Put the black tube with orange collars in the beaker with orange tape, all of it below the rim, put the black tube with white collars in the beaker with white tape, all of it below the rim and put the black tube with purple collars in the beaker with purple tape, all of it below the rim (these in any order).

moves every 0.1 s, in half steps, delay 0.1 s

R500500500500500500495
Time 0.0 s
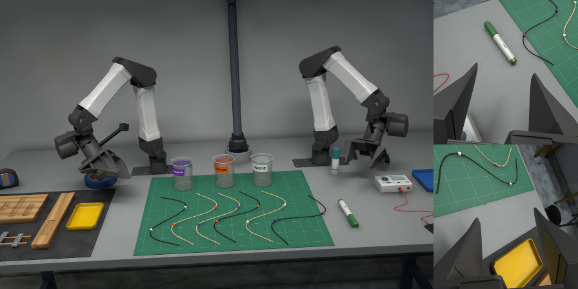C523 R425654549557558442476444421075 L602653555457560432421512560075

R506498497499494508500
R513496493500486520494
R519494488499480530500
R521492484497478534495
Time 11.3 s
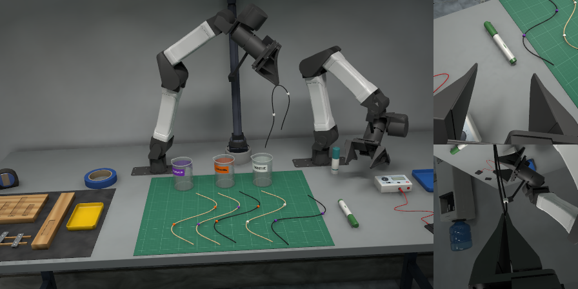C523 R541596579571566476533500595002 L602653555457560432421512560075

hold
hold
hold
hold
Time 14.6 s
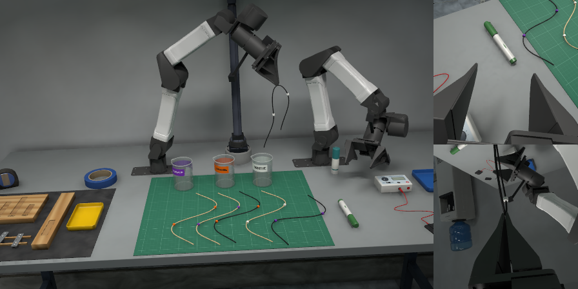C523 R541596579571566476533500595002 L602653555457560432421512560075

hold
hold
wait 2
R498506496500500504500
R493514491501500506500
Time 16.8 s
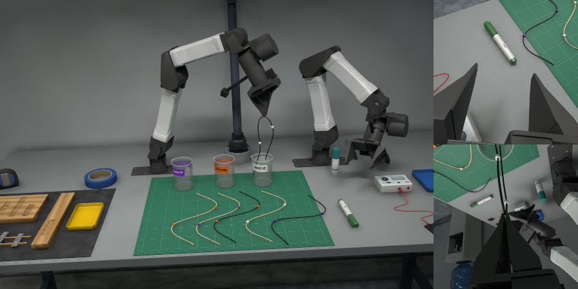C523 R529622579542589485532500595002 L602653555457560432421512560075

R500542500
R504542502
R504542502500500500500
R504544502
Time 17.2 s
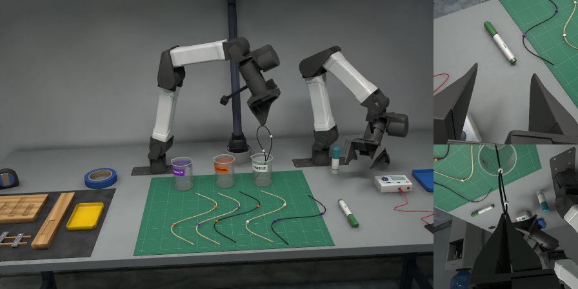C523 R529630580540590486532500595002 L602653555457560432421512560075

R504544502
R502544502
R498542502
R490540501
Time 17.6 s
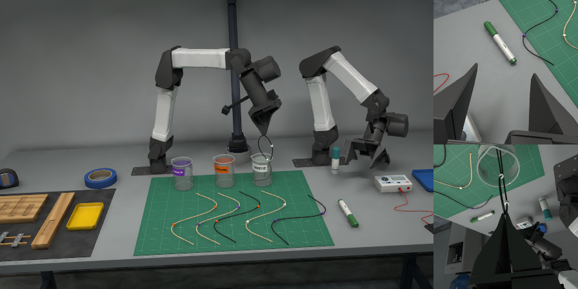C523 R530639579540591486532500595002 L602653555457560432421512560075

R480536500500500500500
R472530499
R476520496
hold
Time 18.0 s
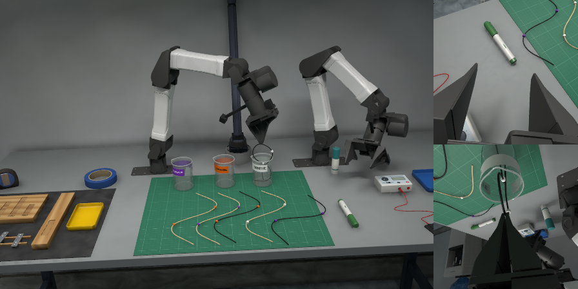C523 R526645579540591486532500595002 L602653555457560432421512560075

hold
hold
hold
hold
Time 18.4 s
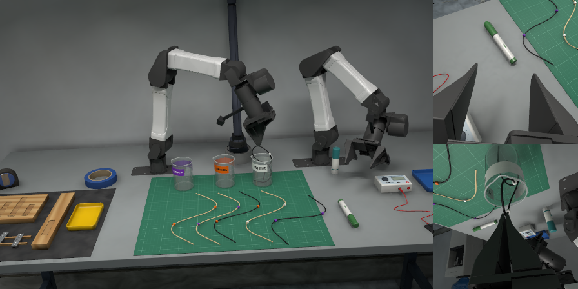C523 R525646579540591486532501595002 L602653555457560432421512560075

hold
R501510506500486498500
R501522510500472498500
R501530508500466500500
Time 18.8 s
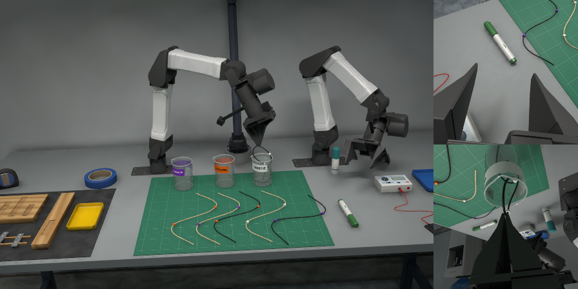C523 R526647580541591488528500596002 L602653555457560432421512560075

R505530508500464500500
R508530501500464498500
R510536497502466498500
R511542493502472500500
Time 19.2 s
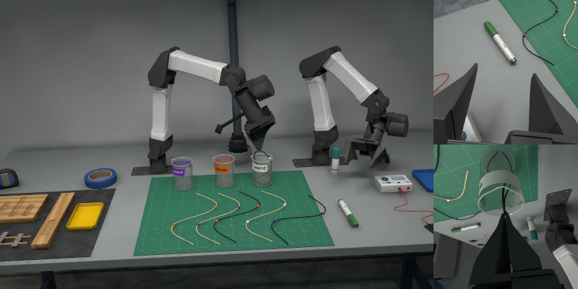C523 R526652581543590497505501600002 L602653555457560432421512560075

R511544493500478502500
R512544495500484500500
R510542495500488500500
R508540497
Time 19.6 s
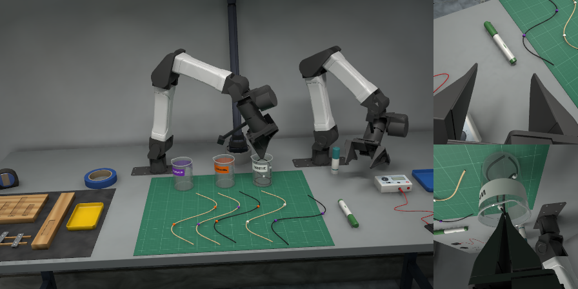C523 R529660580543590503491500600002 L602653555457560432421512560075

R506536499
R502524498
hold
hold
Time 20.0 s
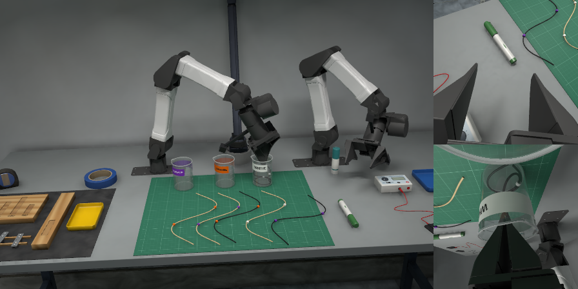C523 R530665579543590504490501599002 L602653555457560432421512560075

hold
R498506500502500500508
hold
hold
hold
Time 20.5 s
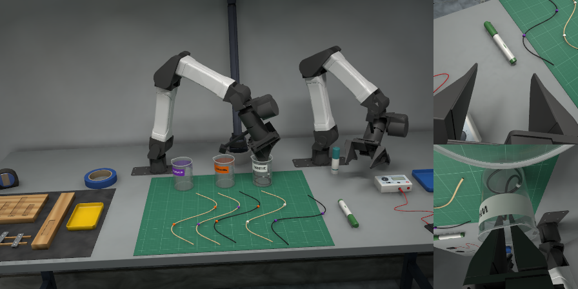C523 R529665580543590504490500599010 L602653555457560432421512560075

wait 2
R492486499500500500508 L496500496493512493497
R486466497500500500514 L489498493487524485495
R484434498 L487496489482532482500
R484408498500500498505 L487492489480534482497
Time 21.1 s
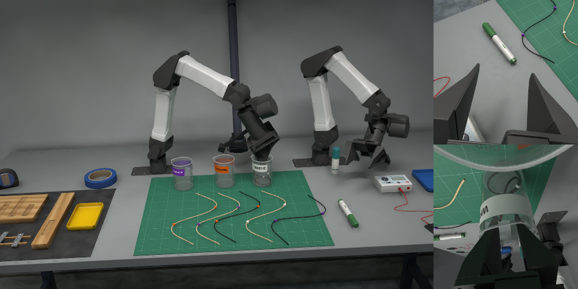C523 R527662579542591504490500599024 L601653555454559434428519567070

R476400496500504498500 L485492489480534480500
R461408496500510498500 L485492489480534480497
R445438495500522500500 L483494490480534482500
R435464492502534500500 L485494489480534482500
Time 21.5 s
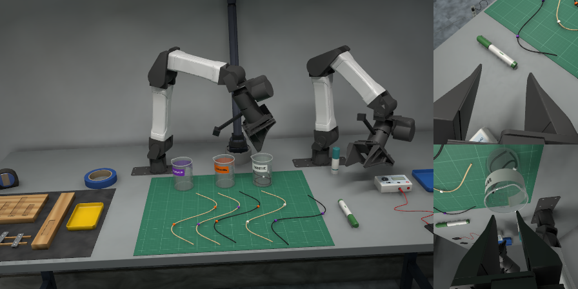C523 R522646579543590503494500600029 L598652553448558437447536577064

R427482489502542500500 L485494489480534482500
R420490488502546502503 L485494489480534480495
R416494488500546504500 L485494491482534480500
R416496488502544502500 L483494492482534482497
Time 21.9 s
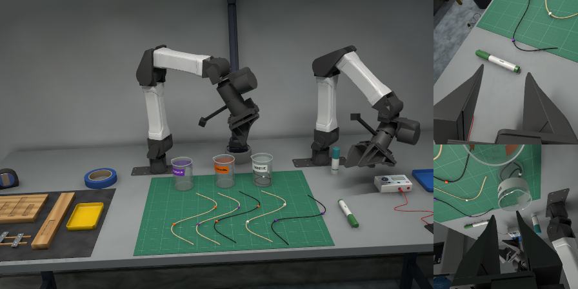C523 R509642576542591492520499598032 L595652551442557442470551580059

R416496488502544502500 L485494491482534482500
R416496488502544502503 L485496491482534480497
R419494490502544502500 L487496491482532480500
R417496492502544502500 L485498489482534480500
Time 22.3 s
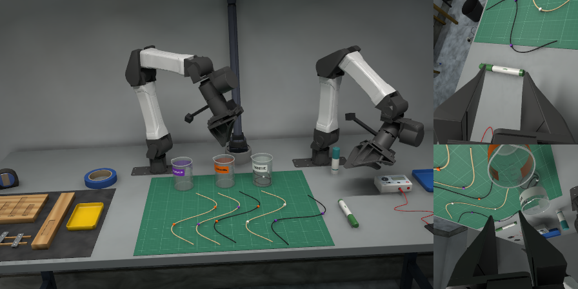C523 R494642573538591482546499589035 L592651549437558448494563578053

R417498492502546504500 L485498489482534480500
R415498490502546504500 L485498491482534480495
R415498490502544502500 L487498493482534480500
R417498490502544502503 L487500491482534480497
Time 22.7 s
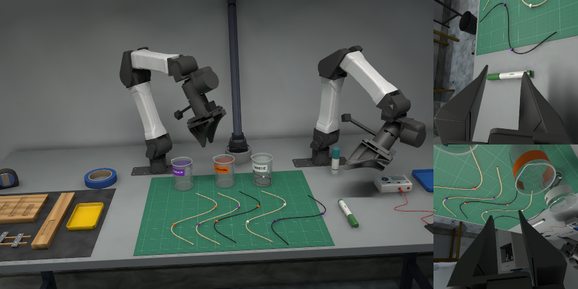C523 R479641571530592473570499572035 L590650548435560455518571568048

R419498492502544502500 L487500491482534480500
R419500494502544502500 L485500491482534480497
R417500492502544502500 L487500491482534480500
R417500490502544502503 L487502491482534480500
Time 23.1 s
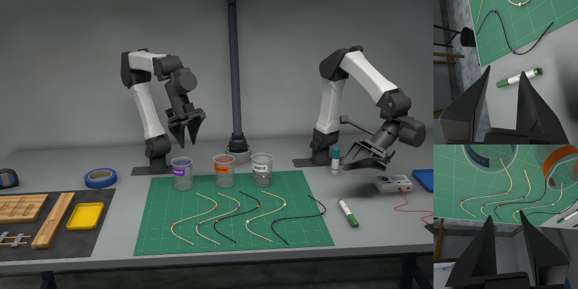C523 R465640569521592466587499549038 L587650546433564462541574552042

R418498488502544502500 L489502491482534480500
R421498490504542502500 L487502493482534480495
R421496492504542502500 L487502493482534480500
R419494492502542502500 L487502491482534480497
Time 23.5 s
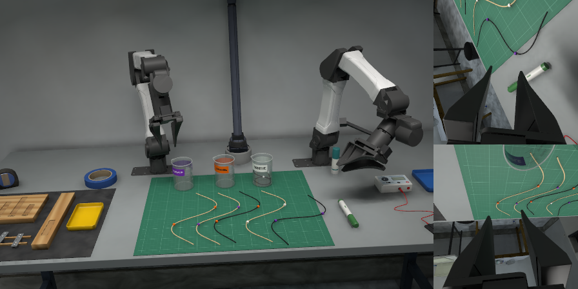C523 R450640566509593463598499522041 L585650545434568468560573532037

R421492492500542500500 L489504491482532480500
R421492492500542500504 L489504491482534480500
R419494492502542500500 L489506493484534481500
R425496491502538500500 L487506491484534479496
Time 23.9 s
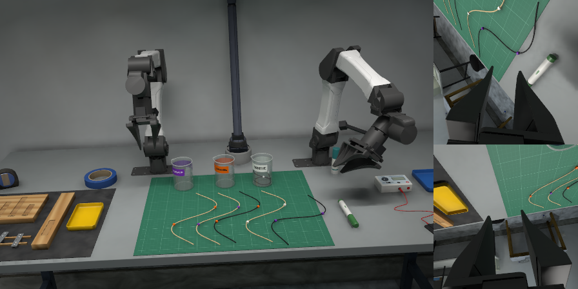C523 R435639565497593463600500493045 L583651543437573473574567509034

R449498493502524500500 L487508491482532480500
R476498496500510500500 L485508489482534480500
L483512486482534480500
R500496496498498498500 L480512482480534480500
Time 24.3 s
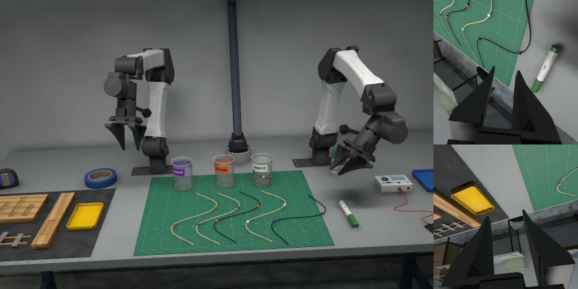C523 R426639564491593465597501477045 L580652542441578478581557486030

R502496496 L480516482480534480500
L480518482480534480500
L480520482480534480500
L480522482482534480500
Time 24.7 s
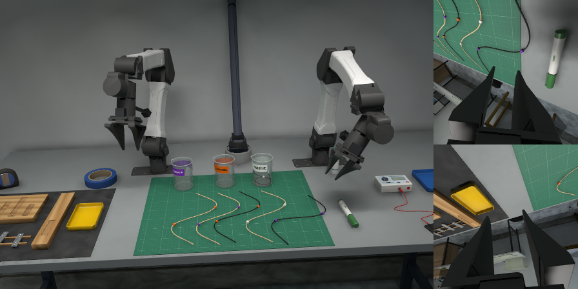C523 R426639564492593465598500478045 L576655539447582480582543462030

L482528484482534480500
L483530486482534480500
L483532486482534480500
L481532488482534480500
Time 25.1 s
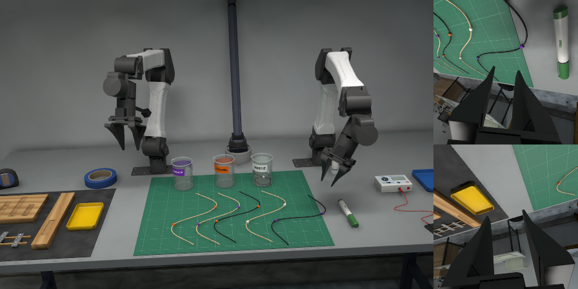C523 R426639564492593465597500478045 L573659535453586480575527440030

L481534486482532480500
L483534486482534480500
L483532486482534478500
L485530487484532479500
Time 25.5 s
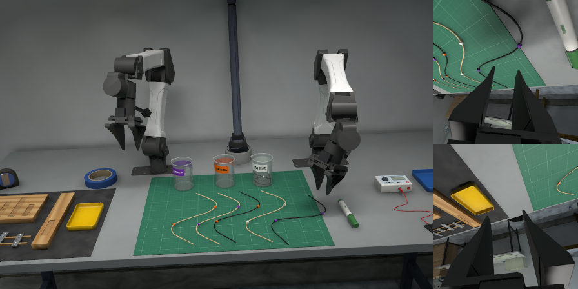C523 R426639564492593465597500478045 L569665533460589479563510423030

L489524493489522487500
L496514496495510494500
hold
hold
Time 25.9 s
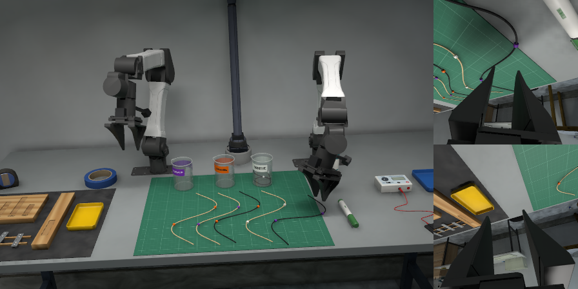C523 R426639564492593465597500478045 L568668531464590477554500416030

L489522493500502498496
L480542484498502498492
L474554478498500498500
L476554480
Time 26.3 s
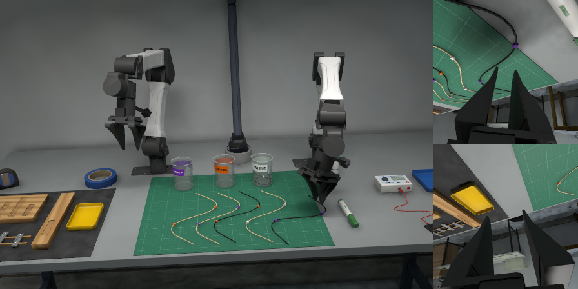C523 R426639564492593465598500478045 L565672529464590477553499415022

L483542486500500498500
L489532493
L494522499
L496520502
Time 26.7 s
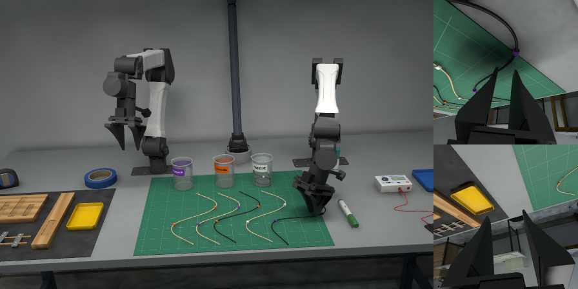C523 R426639564492593465597500478045 L562679526465590476553498415022

L498520502
L500520504
L500522504
hold
L498524504
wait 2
L498522504502500498484
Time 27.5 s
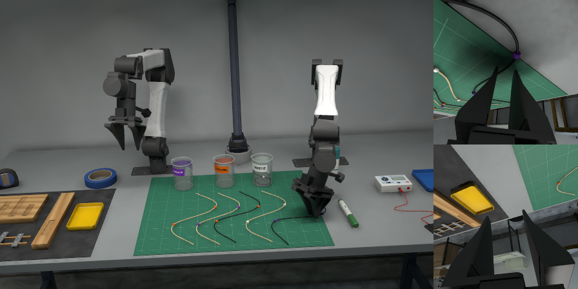C523 R426639564492593465597500478045 L562680526465590476553498416022

hold
hold
L500524502500500498497
hold
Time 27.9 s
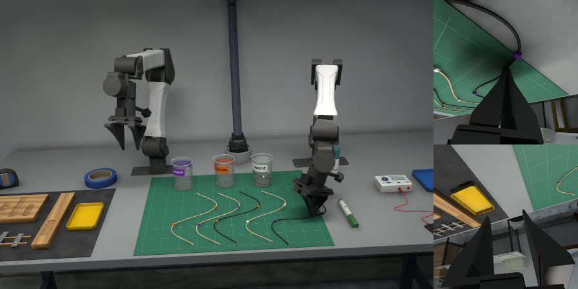C523 R426639564492593465597500478045 L561680527465590475554498416000

L502524502502500498506
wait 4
L500524504
hold
hold
L500508502504500500513
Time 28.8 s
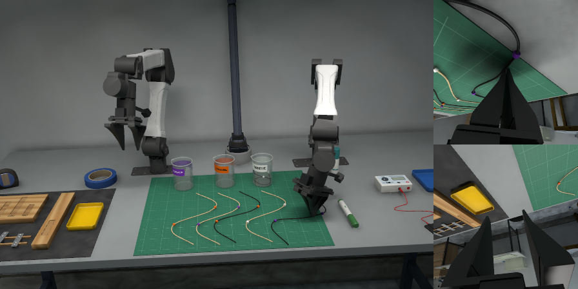C523 R426639564492593465597500478045 L562680526465590474554497416002

L500494500504502500518
L500488502504512500500
L500488502502522500505
L502488500502530502500
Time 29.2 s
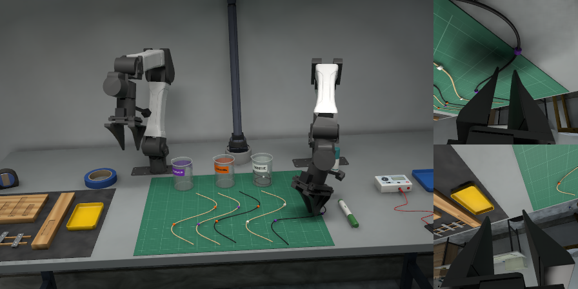C523 R426639564492593465597500478045 L562677527464591478549498413025

L504488500502530502505
L506486501502530502500
L506484503500528502500
L502488502500520502500
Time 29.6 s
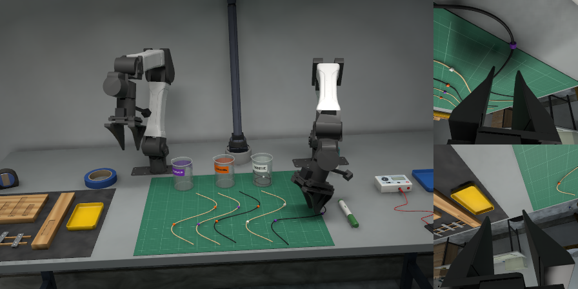C523 R426639564492593465597500478045 L563675527460590486531499405030

hold
hold
hold
L496516496498500500492
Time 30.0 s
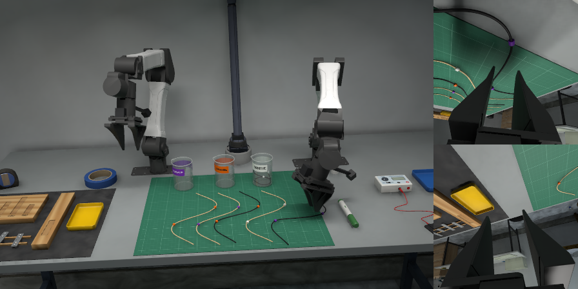C523 R426639564492593465597500478045 L563674528459590488527499404030

L489528495496500498500
L492534497
L492528501
L496524502
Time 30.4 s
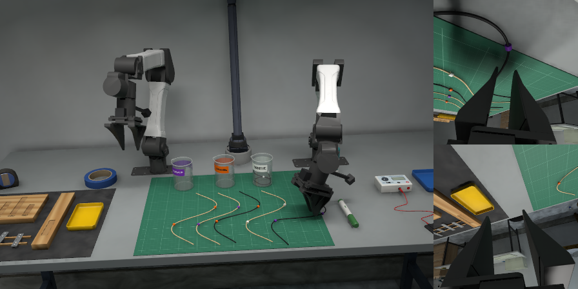C523 R426639564492593465597500478045 L561678527459590486527497404022

L498520502
L498520502
L498518502
L498520502
L498522502
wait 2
L498522502502500500484
hold
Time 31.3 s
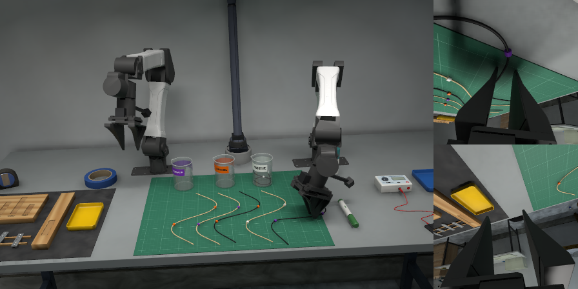C523 R426639564492593465597500478045 L562680526459590486527497404022

hold
L498522500500500498497
L500522500
L500524502502500498506
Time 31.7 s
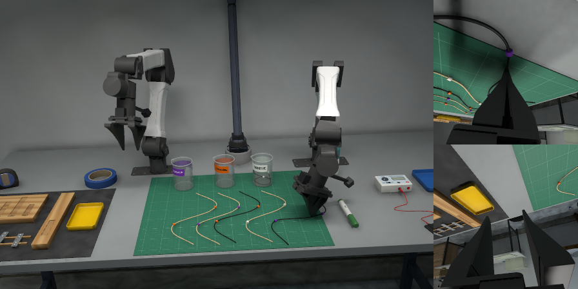C523 R426639564492593465597500478045 L561680526459590485527497404000

hold
hold
hold
hold
L502506502503502492509
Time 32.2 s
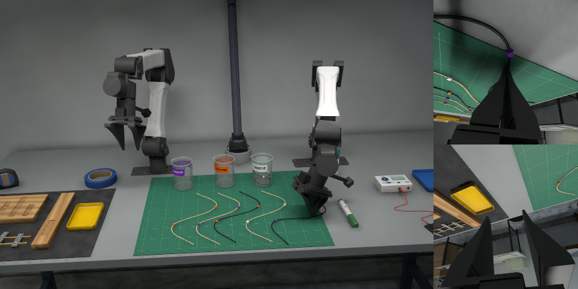C523 R426639564492593465597500478045 L561680527459590486528497404002

L502494504504502483520
L506492495505502473500
L503496494509502467500
R500498498 L499500492509502467500
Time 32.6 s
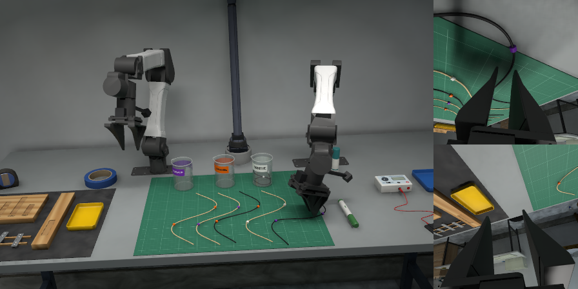C523 R426639564492593465597500478045 L562678527472595490526498404022

L497502494505502473500
L498506496502502484500
L498512498
L498516498
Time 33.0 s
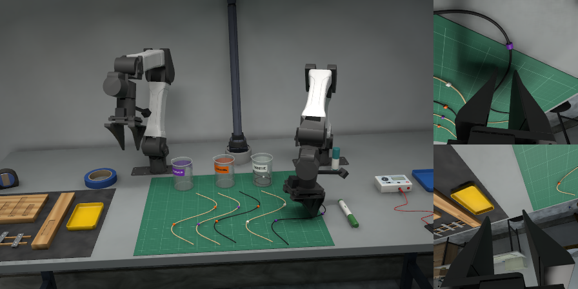C523 R426639564492593465598500478045 L561679527483598493525497403022

L498518498
L500518502
L500516504
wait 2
L500516504502498498484
